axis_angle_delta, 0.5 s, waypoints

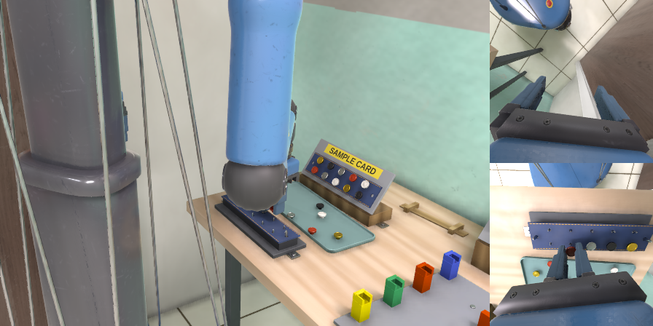R 305 -162 70, 0 0 -100, 39 92 0, 19. L 371 341 137, 0 0 -100, 5 100 0, 94. Base. Camera -652 -490 617, 84 36 -40, 40 -92 2

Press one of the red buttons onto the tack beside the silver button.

right position: -0.2 0.0 -1.0; rotation: -0.16 0.69 0.70 0.1; gripper: 0.0
left position: 0.0 0.0 0.0
base: 0.0 0.0 0.0
